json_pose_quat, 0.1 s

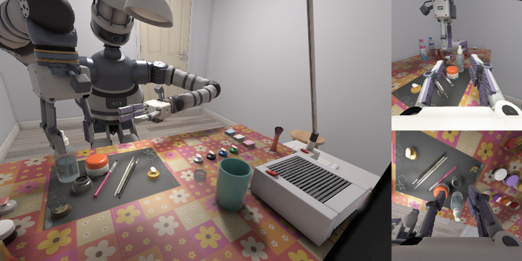R 573 -171 886, 0 0 -100, 39 -92 0, 49. L 442 -19 874, 45 -89 0, -89 -45 0, 56. Camera 1002 -150 1076, -76 51 -39, 52 85 9
{"right": {"position": [0.573, -0.171, 0.886], "rotation": [0.001, -0.980, -0.197, -0.001], "gripper": 0.049}, "left": {"position": [0.442, -0.019, 0.874], "rotation": [0.371, 0.601, -0.371, 0.602], "gripper": 0.056}}

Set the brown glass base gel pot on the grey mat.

{"done": true}
